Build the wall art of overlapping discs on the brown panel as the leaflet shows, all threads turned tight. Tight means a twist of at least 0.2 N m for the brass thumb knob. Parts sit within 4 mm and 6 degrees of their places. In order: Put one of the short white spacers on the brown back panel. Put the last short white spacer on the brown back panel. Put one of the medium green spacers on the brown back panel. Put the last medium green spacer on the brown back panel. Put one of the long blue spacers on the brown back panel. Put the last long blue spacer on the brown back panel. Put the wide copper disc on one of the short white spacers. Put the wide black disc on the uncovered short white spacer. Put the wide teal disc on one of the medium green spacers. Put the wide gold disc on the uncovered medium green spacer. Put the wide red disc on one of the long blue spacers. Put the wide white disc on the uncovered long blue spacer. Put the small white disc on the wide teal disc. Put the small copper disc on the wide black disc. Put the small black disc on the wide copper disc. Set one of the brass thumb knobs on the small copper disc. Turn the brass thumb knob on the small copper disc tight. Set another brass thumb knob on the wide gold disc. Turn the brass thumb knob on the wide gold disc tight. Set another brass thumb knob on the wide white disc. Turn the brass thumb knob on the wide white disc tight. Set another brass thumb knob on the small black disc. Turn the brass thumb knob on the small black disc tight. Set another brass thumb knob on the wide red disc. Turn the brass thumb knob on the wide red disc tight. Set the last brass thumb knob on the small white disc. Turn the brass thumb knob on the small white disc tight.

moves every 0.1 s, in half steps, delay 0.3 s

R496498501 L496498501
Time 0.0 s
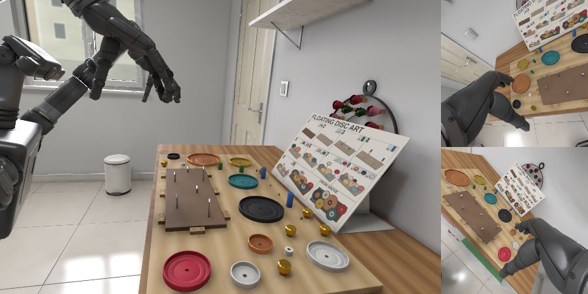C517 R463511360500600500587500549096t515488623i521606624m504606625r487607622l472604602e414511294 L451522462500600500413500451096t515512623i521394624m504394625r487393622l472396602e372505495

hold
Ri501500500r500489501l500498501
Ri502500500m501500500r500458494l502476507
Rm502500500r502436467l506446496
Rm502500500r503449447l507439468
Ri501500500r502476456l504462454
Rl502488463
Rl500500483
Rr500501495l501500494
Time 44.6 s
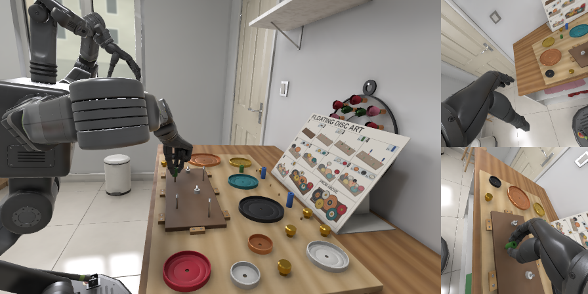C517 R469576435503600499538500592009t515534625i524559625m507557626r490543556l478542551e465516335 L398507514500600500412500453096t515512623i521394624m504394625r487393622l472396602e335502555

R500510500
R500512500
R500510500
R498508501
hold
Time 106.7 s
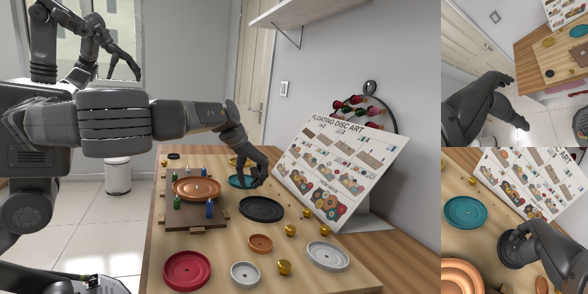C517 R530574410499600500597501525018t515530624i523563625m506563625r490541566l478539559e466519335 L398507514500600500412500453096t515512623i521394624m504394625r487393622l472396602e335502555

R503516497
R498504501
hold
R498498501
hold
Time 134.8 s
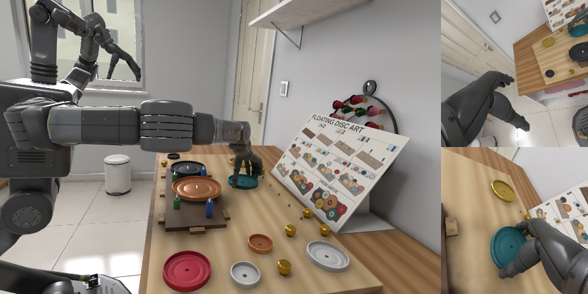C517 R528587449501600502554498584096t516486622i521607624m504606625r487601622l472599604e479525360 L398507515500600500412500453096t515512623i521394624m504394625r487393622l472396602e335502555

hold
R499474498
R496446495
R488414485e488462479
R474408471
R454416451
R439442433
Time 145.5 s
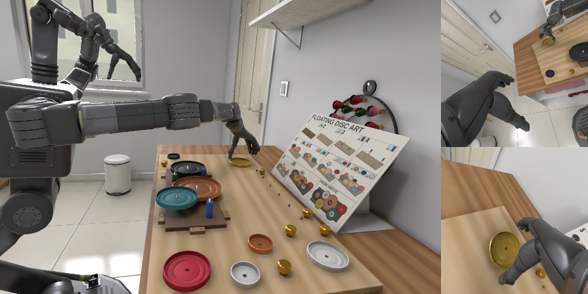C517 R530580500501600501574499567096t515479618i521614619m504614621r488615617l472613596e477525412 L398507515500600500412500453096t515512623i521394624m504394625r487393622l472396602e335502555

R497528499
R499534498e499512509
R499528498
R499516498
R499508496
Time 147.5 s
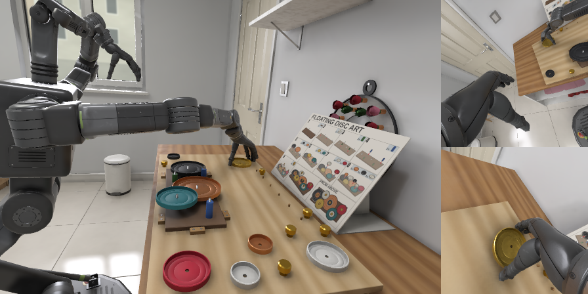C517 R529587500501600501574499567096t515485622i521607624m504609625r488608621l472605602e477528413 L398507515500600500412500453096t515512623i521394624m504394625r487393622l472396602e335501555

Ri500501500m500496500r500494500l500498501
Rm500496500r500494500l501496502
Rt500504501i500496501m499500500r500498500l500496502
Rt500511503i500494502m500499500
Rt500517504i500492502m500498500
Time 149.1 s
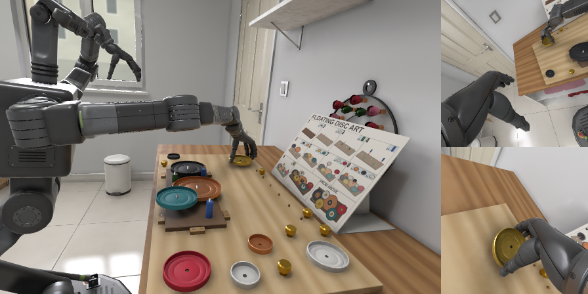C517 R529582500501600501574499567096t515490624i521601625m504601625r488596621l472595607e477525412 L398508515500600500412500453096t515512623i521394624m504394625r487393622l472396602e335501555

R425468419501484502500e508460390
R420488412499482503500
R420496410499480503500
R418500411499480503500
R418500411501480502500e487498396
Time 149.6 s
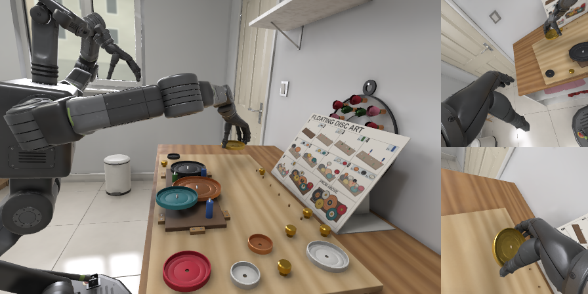C517 R517564487502600501566498575095t515490624i521601625m504601625r488596621l472595607e480512391 L398507515500600500412500453096t515512623i521394624m504394625r487393622l472396602e335502555

R418500411500480500500
R418500411498482501500
R418500411499482503500
R418498411499484503500
R419500413499486503500e462516410
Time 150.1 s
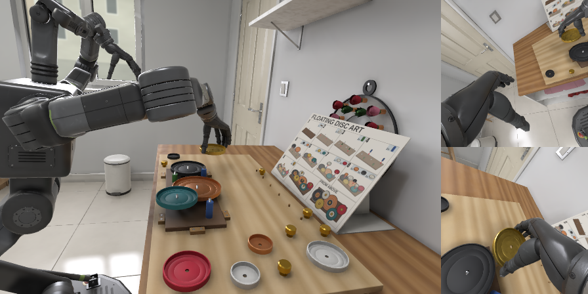C517 R497564465502600502552498585095t515490624i521601625m504601625r488596621l472595607e478511364 L398507515500600500412500453096t515512623i521394624m504394625r487393622l472396602e335502555

R422510416499490503500e458516415
R428520422499494503500
R450532446
R472538472498498501500
R491530493
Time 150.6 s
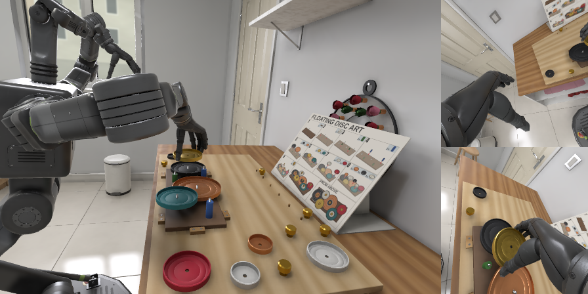C517 R476564442501600502541498591095t515490624i521601625m504601625r488596621l472595607e469515340 L398507515500600500412500453096t515512623i521394624m504394625r487393622l472396602e335502555

R499516498
R500506500
hold
hold
R500498500t500516504i500491502m500494501l500501500
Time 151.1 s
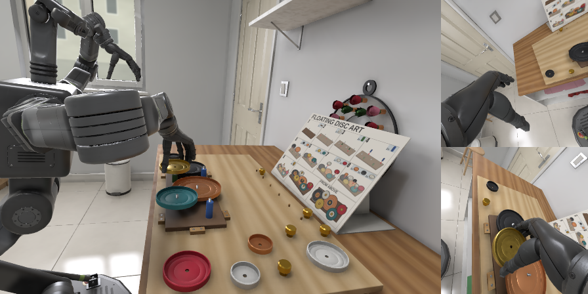C517 R469571435501600501540499592095t515490624i521601625m504601625r488596621l472595607e465520333 L398507515500600500412500453096t515512623i521394624m504394625r487393622l472396602e335502555

hold
hold
hold
R501500502
hold
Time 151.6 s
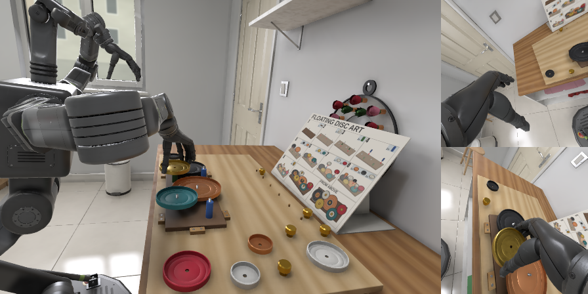C517 R469572435501600501540499592096t515490624i521601625m504601625r488596621l472596606e465520333 L398507514500600500412500453096t515512623i521394624m504394625r487393622l472396602e335502555

hold
hold
R500502500
R502506499
hold
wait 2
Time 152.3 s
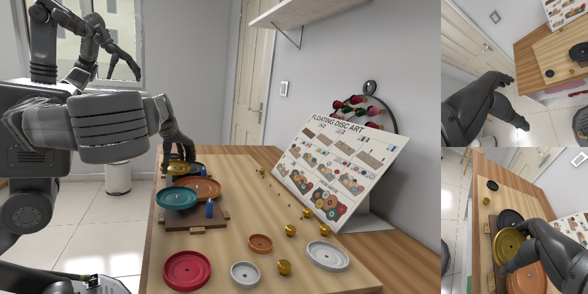C517 R469572435501600501540499592095t515490624i521601625m504601625r488596621l472596607e465520334 L398507514500600500412500453096t515512623i521394624m504394625r487393622l472396602e335502555

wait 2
R499498498
R499500496
R499504496
R499508498
R500510500
R500510500
R499512498
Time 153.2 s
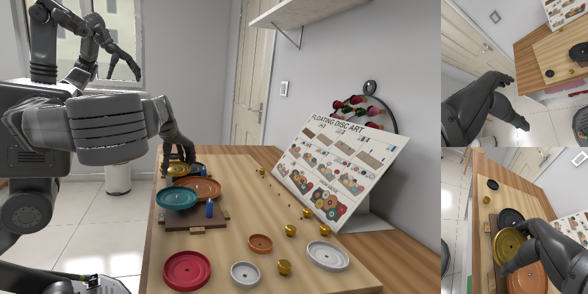C517 R469573435501600501540499592095t515490624i521601625m504601625r488596621l472596607e465521333 L398507514500600500412500453096t515512623i521394624m504394625r487393622l472396602e335502555

R499512498t499515503
Rr500497501
R500502500
hold
hold
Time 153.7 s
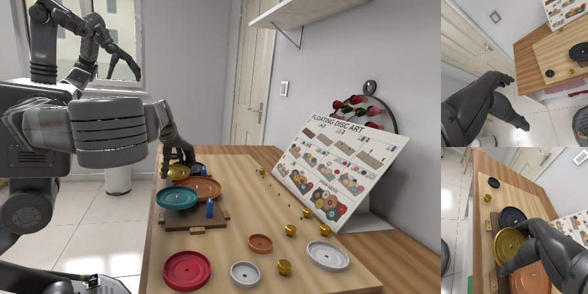C517 R469576435501600501540499592095t515491624i521602625m504601626r488596621l472596607e465522333 L398507515500600500412500453096t515512623i521394624m504394625r487393622l472396602e335502555

Rt499513503i499491502r500499500
Rt500506501i500496501m500498500
Rt500499500i500501500m500501500r500501500
Rl500501500
Rt500499500i500501500m500502500r500502500l500502499
Rt500498500i500501500m500502500r500503500l500502499
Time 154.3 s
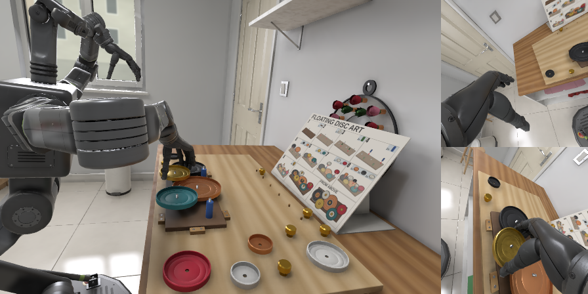C517 R469577435501600501540499592096t515490624i521602625m504601626r488596622l472596607e466522333 L398507515500600500412500453096t515512623i521394624m504394625r487393622l472396602e335502555

Rt500497499i500503499m500504500r500504500l500504498
Rt500494497i500507496m500507498r500512498l500510494
Rt500496498i500508496r500512498l500509495
Ri500505497m500504498r500509498
hold
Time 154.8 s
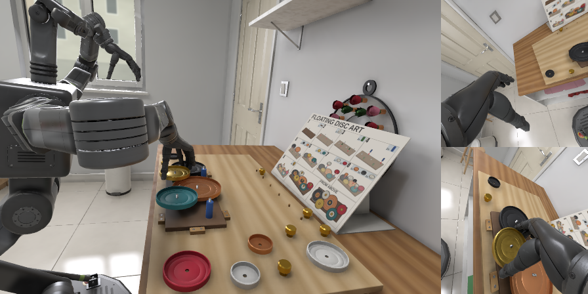C517 R469577435501600501540499592096t515487623i521605624m504605626r488600622l472598606e466522333 L398507514500600500412500453096t515512623i521394624m504394625r487393622l472396602e335502555

Ri500504498l499504498
Rl499504498
R500496500
R499492498l500501499
R500474496l500501499
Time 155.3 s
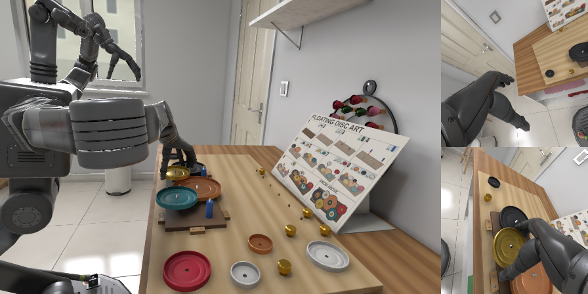C517 R469577435501600501540499592096t515484621i521607623m504610623r488611620l472607601e466522333 L398507514500600500412500453096t515512623i521394624m504394625r487393622l472396602e335502555

R502452489l500502498
R511448460500506500500
R520460422500512500500
R527478396501520502500
R530490386499524503500
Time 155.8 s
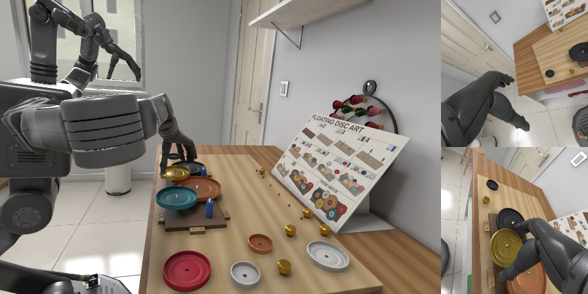C517 R470570433501600501540498592096t515484621i521607623m504610623r488611620l472606601e464521332 L398507515500600500412500453096t515512623i521394624m504394625r487393622l472396602e335502555

R530496386498526501500
R530498386498528501500
R530500386498530501500e409562457
R531500388498532501500e417562467
R533500388498532501500e423556475
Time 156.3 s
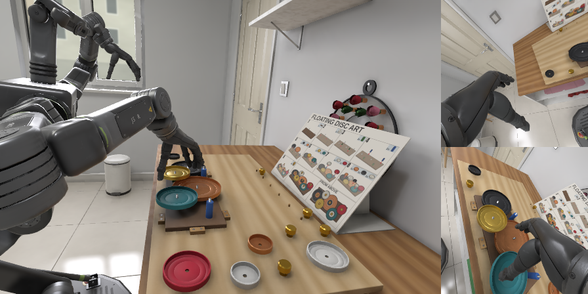C517 R477566406500600501557499582096t515484621i521608623m504610623r488611620l473606601e445532313 L398507514500600500412500453096t515512623i521394624m504394625r487393622l472396602e335502555

R533500388498532501500e430546483
R532500386498532501500e436538489
R531498388497530499500e444532493
R531500388497526499500e452524497
R532506390498524501500l499504498e461524499
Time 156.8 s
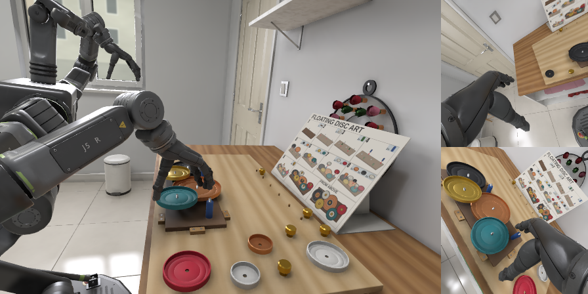C517 R485566377500600501577499563096t515484621i521608623m504610623r488611620l473606601e423546305 L397507514500600500412500453096t515512623i521394624m504394625r487393622l472396602e335502555

R530520397498518501500
R526542409498512501500l499502499
R518554438l500499500
R510554471e480516503
R504538492
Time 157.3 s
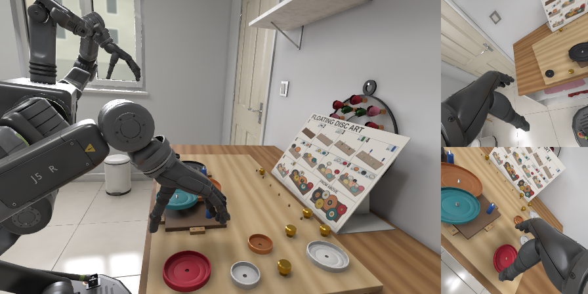C517 R492569349500600501589499546096t515484621i521608623m504610623r488611620l472609599e410554304 L397507514501600500412501453096t515512623i521394624m504394625r487393622l472396602e335502555

R503520501
hold
hold
R501498502
hold
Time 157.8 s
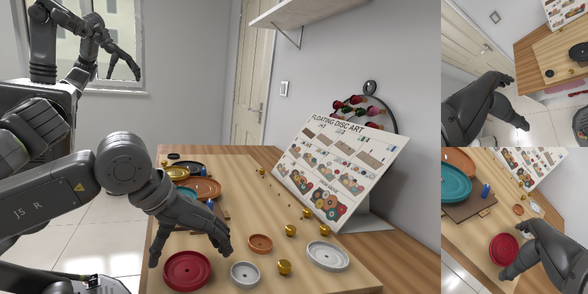C517 R494579342500600500589500545096t515484621i521608623m504610623r488611620l472608599e405556304 L397507514500600500412500453096t515512623i521394624m504394625r487393622l472396602e335502555

hold
hold
hold
R501498504
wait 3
Rl500500501
Rt500501500i501502499r500496501
Rt500502501i502500500m501499501r499476500l501488506
Rt500503502i502499501m502497502r501441484l504455505
Rt500504502i502500500r502437458l507434481
Rt500503501m501497501r503458451l506447457
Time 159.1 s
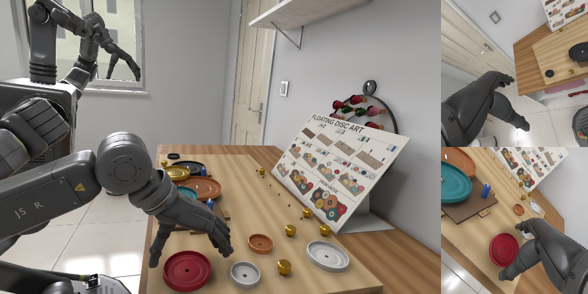C517 R494579342500600500589500545096t515484621i521607624m504610623r488608620l472608600e405556304 L397507514500600500412500453096t515512623i521394624m504394625r487393622l472396602e335502555

Rr501487465
Rr501498487l500497476
Rl500500492
Rr500500498l500500496
Rr500500496
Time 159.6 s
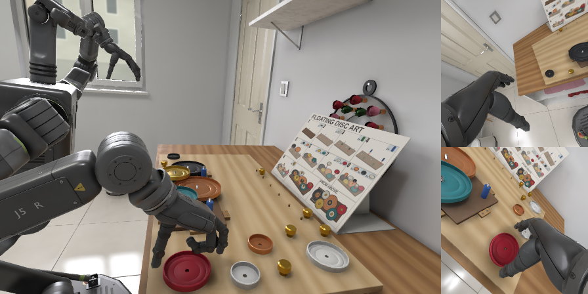C517 R494579342500600500589500545096t515488623i524606624m506607625r490541571l479538565e405556304 L397507514500600500412500453096t515512623i521394624m504394625r487393622l472396602e335502555

Rr500500498
Rr500500498
hold
hold
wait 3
R501514502i500499500m501499500
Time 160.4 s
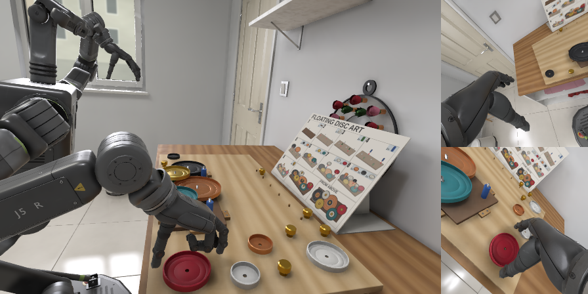C517 R494579342500600500589500545096t515488623i524606624m506606625r490540566l478539560e405556304 L397507514500600500412500453096t515512623i521394624m504394625r487393622l472396602e335502555

R499530503
R499534503m500499500
R501528502
R503518501
R501510502
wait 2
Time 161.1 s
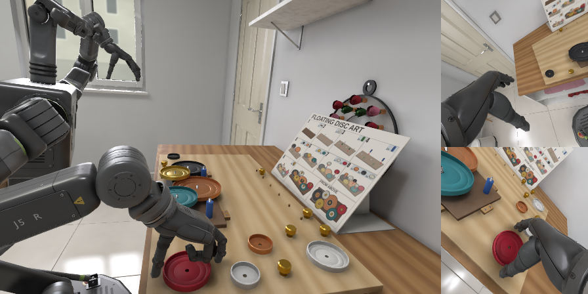C517 R494585343500600500589500545096t515488623i524605624m506606625r490540566l478539560e403557304 L397507514500600500412500453096t515512623i521394624m504394625r487393622l472396602e335502555

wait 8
Rt500509501i500492501m500496500
Rt500511501i500491501m500494500
Rt500510501i500492501
R499498503t499508500i500494500m500494500
Rt500502500i500499500m500494500
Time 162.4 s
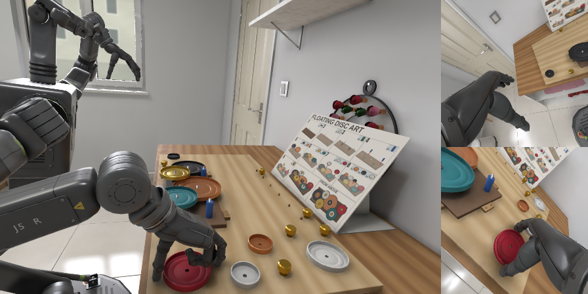C517 R494587343500600500589500545094t515493624i524600625m506603625r490540566l478539560e403557304 L397507514500600500412500453096t515512623i521394624m504394625r487393622l472396602e335502555

R501498502m500494500
Rt500507501i500495501m500498500
Rt500513501i500492501m500497500r500500497l501501498
Rt500519501i499490501m500494500
Rt500519501i499490502m500493501r500500497l501501497
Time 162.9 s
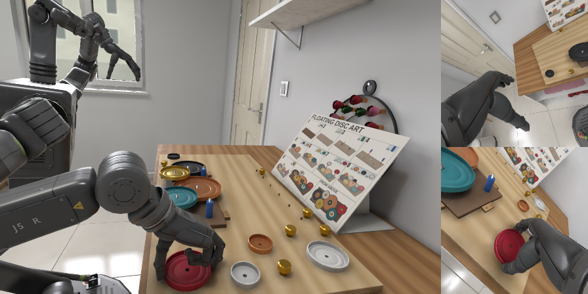C517 R493587343500600500589500545085t516497624i524598625m506597625r490540566l478539560e402557304 L397507514500600500412500453096t515512623i521394624m504394625r487393622l472396602e335502555

Rr500500497
Rr500500497l501500498
Ri499489501m500492500r500500497l500500498
hold
Rr500500497l500500498
R501486502
